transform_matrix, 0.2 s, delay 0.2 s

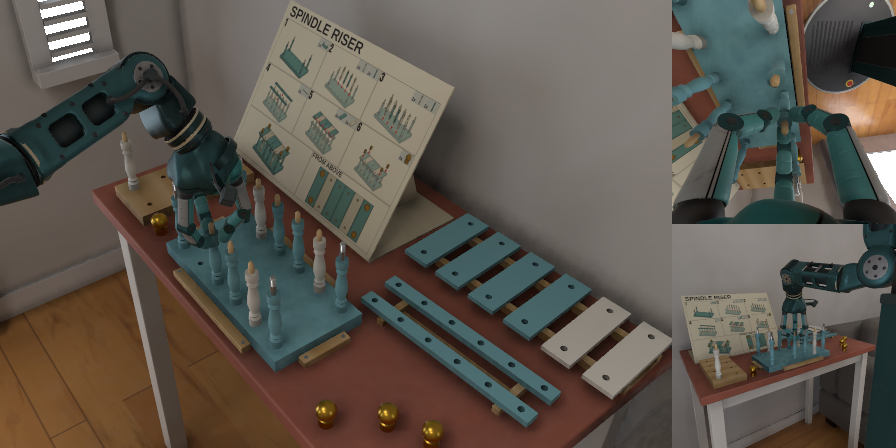R 349 58 115, 0 -2 -100, -86 51 -1, 13, tips 0 -14 152, 14 8 152, -12 7 152. Base. Camera 114 -722 763, 38 69 -62, 88 -48 1
matrix: -0.512 -0.859 0.001 0.349 -0.859 0.512 -0.015 0.058 0.013 -0.009 -1.000 0.115; gripper: 0.013; thumb: 0.000 -0.014 0.152; index: 0.014 0.008 0.152; middle: -0.012 0.007 0.152
base: 0.000 0.000 0.000

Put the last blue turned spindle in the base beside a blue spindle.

matrix: -0.511 -0.859 0.001 0.349 -0.859 0.511 -0.015 0.058 0.012 -0.009 -1.000 0.123; gripper: 0.020; thumb: 0.000 -0.018 0.152; index: 0.017 0.009 0.153; middle: -0.016 0.009 0.153
